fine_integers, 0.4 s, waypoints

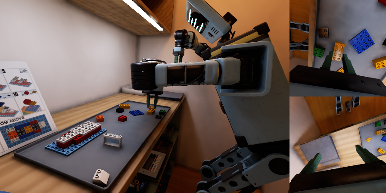R 402 -201 1125, -1 0 -100, 0 100 0, 110. L 443 133 889, -1 1 -100, 99 11 -1, 31. Camera 115 890 1125, 43 -87 -22, -89 -46 6
40159,-20132,112542,-13,-31336,9,11000,44263,13281,88894,-20924,-23311,-19,3067

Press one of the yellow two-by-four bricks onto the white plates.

40125,-20101,112527,-12,-31338,5,11000,44263,13288,88494,-20951,-23329,17,3067
